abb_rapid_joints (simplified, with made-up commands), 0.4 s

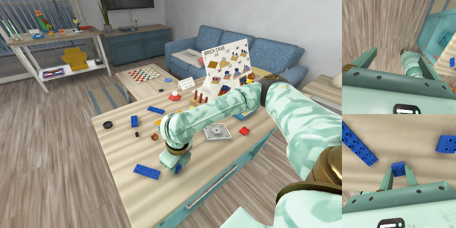R joints 88 53 -98 132 101 -99 95, 374 -199 802, 1 -1 -100, 27 -96 1, 30. L joints 116 57 -81 84 -141 144 152, 533 382 1063, 0 0 -100, 0 -100 0, 110. Torso joints 237. Base. Camera 179 -46 1278, 62 -41 -67, -56 -83 0
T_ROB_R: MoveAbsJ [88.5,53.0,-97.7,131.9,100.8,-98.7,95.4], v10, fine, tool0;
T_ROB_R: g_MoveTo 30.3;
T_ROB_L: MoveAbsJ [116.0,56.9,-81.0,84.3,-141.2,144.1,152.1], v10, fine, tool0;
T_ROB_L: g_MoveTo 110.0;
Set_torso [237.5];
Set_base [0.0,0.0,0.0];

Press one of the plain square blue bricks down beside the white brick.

T_ROB_R: MoveAbsJ [95.9,57.5,-94.4,128.5,112.2,-101.9,90.0], v200, fine, tool0;
T_ROB_R: g_MoveTo 0.0;
T_ROB_L: MoveAbsJ [116.1,56.8,-81.1,84.3,-141.2,144.1,152.1], v10, fine, tool0;
